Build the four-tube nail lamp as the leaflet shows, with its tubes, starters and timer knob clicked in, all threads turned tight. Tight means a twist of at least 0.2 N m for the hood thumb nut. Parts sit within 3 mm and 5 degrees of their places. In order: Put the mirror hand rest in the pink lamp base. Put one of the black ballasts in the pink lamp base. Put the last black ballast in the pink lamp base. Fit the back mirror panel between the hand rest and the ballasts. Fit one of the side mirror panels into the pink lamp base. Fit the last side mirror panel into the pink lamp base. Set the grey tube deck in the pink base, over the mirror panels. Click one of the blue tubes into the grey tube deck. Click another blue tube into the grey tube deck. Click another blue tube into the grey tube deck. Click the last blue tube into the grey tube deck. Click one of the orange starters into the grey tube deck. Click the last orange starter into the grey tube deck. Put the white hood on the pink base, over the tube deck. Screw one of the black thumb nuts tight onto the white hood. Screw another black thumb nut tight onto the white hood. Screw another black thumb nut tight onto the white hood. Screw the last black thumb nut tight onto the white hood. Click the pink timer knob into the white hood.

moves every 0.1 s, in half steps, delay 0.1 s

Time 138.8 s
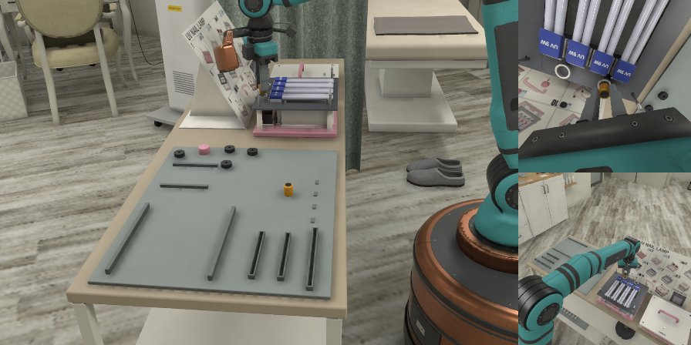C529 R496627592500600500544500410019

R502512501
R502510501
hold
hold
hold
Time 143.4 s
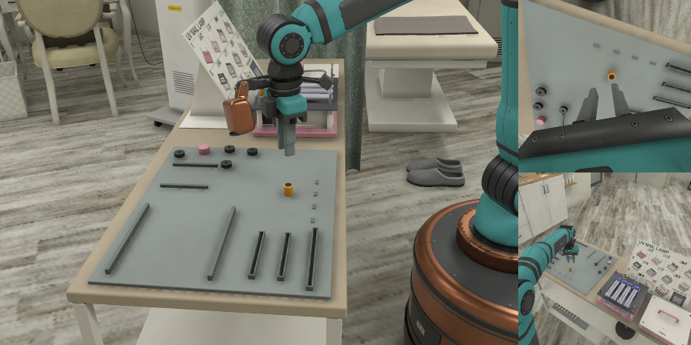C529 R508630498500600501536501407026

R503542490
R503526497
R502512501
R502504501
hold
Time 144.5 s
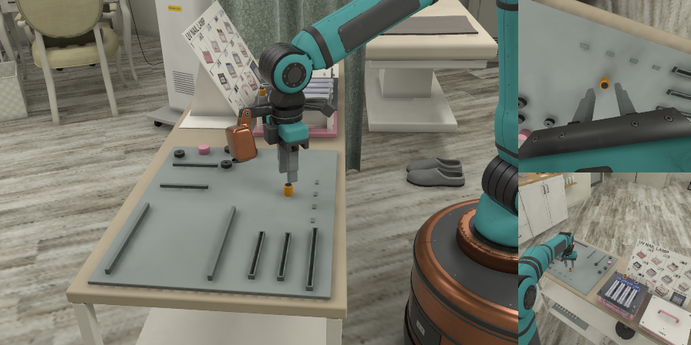C529 R509642495500600500535500406036

R504538501
R502526501
hold
R502502501
hold
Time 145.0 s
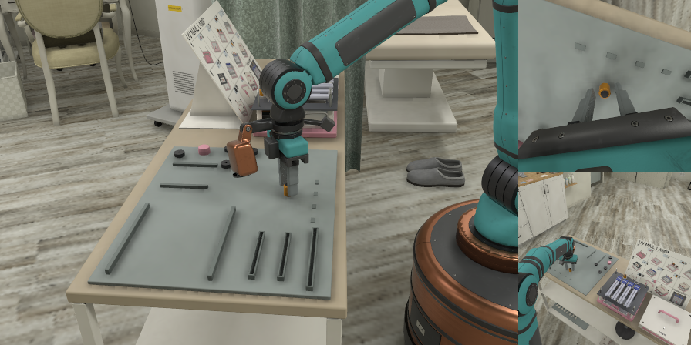C529 R509649495500600500535500406036

hold
R502498501500500500464
hold
hold
hold
hold
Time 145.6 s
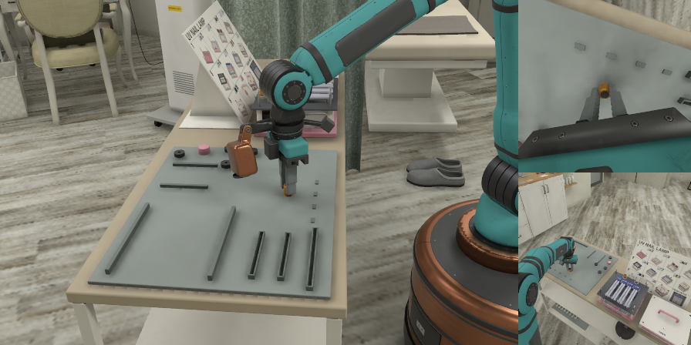C529 R509649495501600500535500406019

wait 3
R502484501
R503468503
R501438511
R500414527499502502500
R497396555499510502500
R496392586500520500500
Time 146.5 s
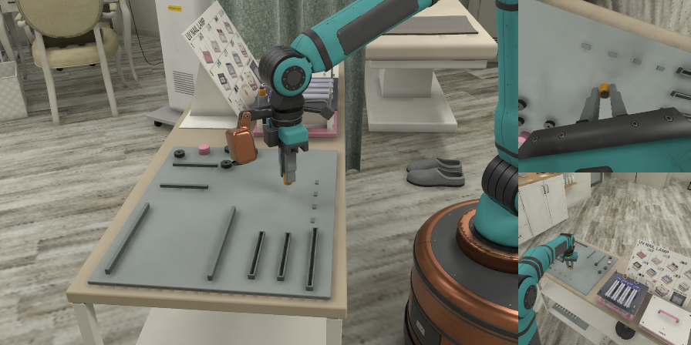C529 R509641497500600500535500406019

R493404612501528498500
R492420629502534499500
R491440641502538501500
R489454647502540501500
R489468653502542501500
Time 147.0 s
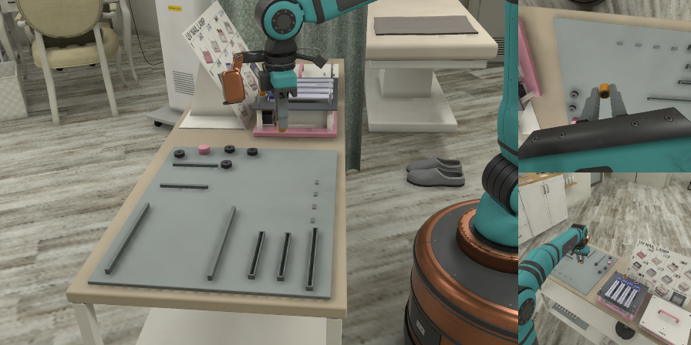C529 R507621521500600499514499401019

R489480655502544499500
R489490655502546501500
R489496655502546501500
R489498655502546501500
R488498657502546499500
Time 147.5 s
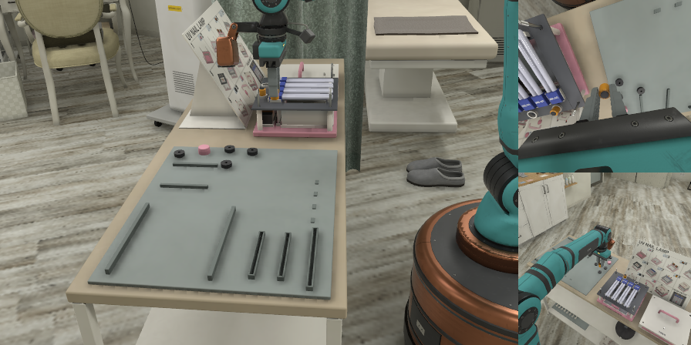C529 R504617555500600499479499402019

R488500657502544499500
R491500655502542501500
R490500651502538501500
R491502641504532501500
R492514623502526499500
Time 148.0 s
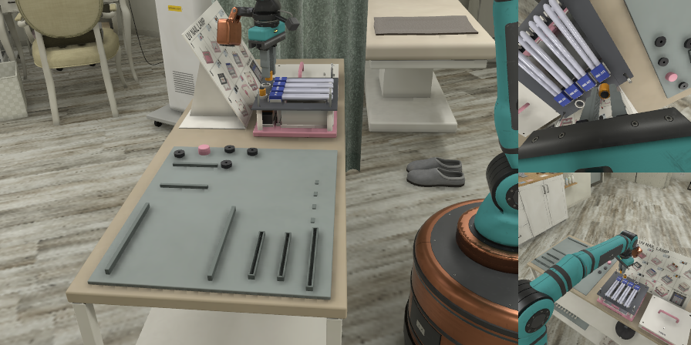C529 R501616590500600499448499415019

R493528602502520499500
R496540572502514501500
R497546545502508501500
R501538519502504501500
R502526507
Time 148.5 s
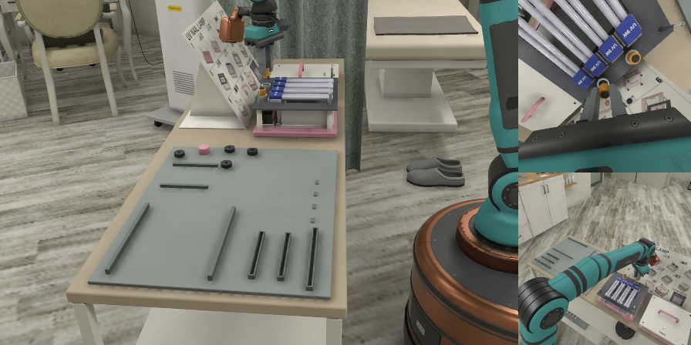C529 R499623611500600500436500423019

hold
R500504500
hold
hold
hold
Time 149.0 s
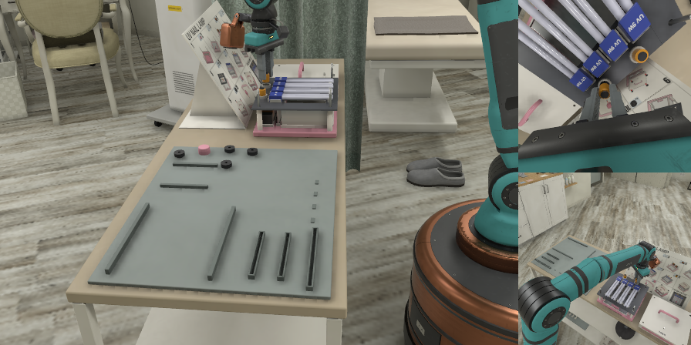C529 R499627612500600500435500424019

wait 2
R502500501
R502506501
R502510501
R502510499
R502510499
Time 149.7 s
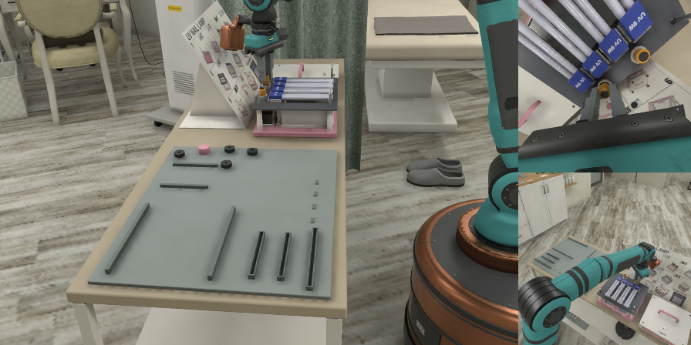C529 R499628612500600500435500424019

R502510499
R502506501
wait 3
R502502501
R502508501
R502510501
R502512501
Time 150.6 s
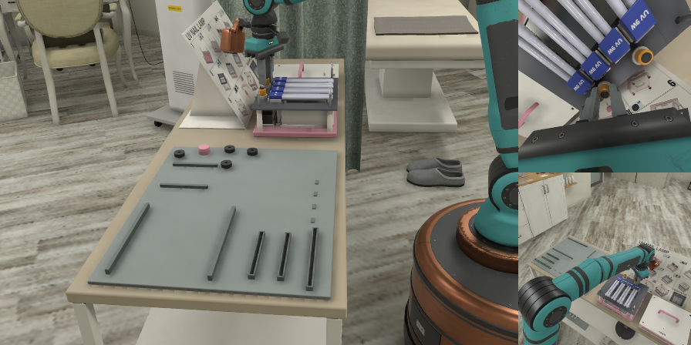C529 R499630612500600500435500424019

hold
hold
R502504501
R502498501
hold
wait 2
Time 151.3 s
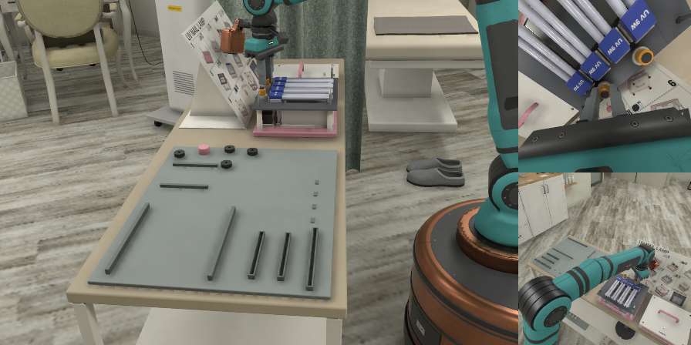C529 R499630612500600500435500424019

R502498499500500500510
R502498499500500500508
hold
hold
R502496501
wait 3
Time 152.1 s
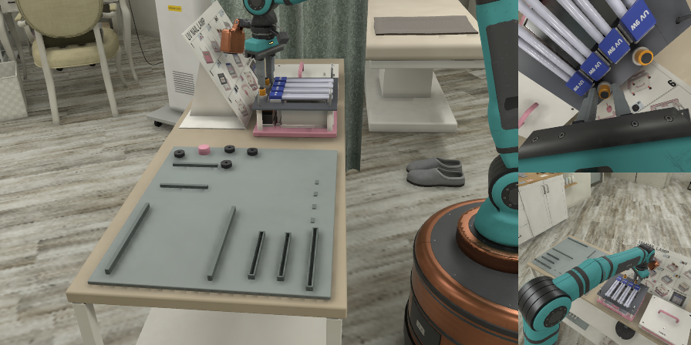C529 R499630612500600500435500424027

R502484501
R502468501
R505442506500502500500
R512426518500506500500
R527428550500520500500
R547444584500538500500
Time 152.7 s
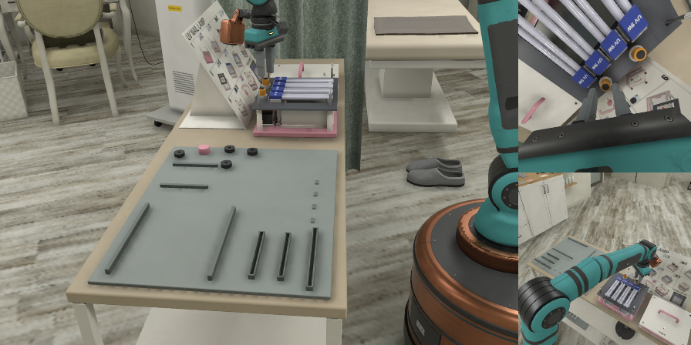C529 R499622613500600500434500425027

R560468615500558500500
R568484632500570500500
R572496639500576500500
R574500640502580501500
R572510633502576499500
